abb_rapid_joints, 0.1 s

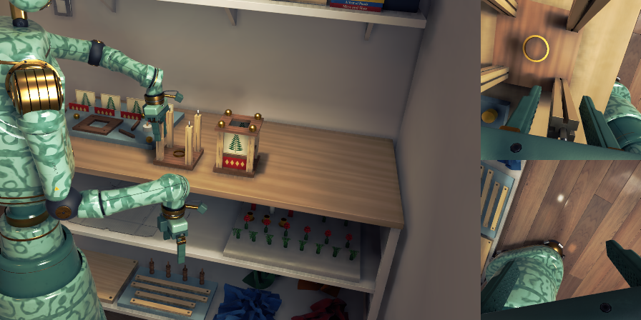R joints 6 -1 11 100 136 123 126, 370 -297 722, 0 0 -100, 0 -100 0, 110. L joints 76 33 -86 102 97 -96 59, 472 110 900, 11 -8 -99, -63 -77 0, 50. Torso joints 347. Base. Camera -17 -1366 1625, 43 77 -47, 89 -46 6
T_ROB_R: MoveAbsJ [6.1,-1.5,11.4,99.5,136.2,122.7,126.0], vmax, fine, tool0;
T_ROB_R: g_MoveTo 110.0;
T_ROB_L: MoveAbsJ [76.0,32.9,-85.8,102.3,96.5,-96.0,59.4], vmax, fine, tool0;
T_ROB_L: g_MoveTo 49.7;
Set_torso [346.9];
Set_base [0.0,0.0,0.0];

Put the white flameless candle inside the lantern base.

T_ROB_L: MoveAbsJ [77.4,33.0,-85.6,103.0,98.4,-97.1,60.3], vmax, fine, tool0;
Set_base [-0.1,0.1,0.0];
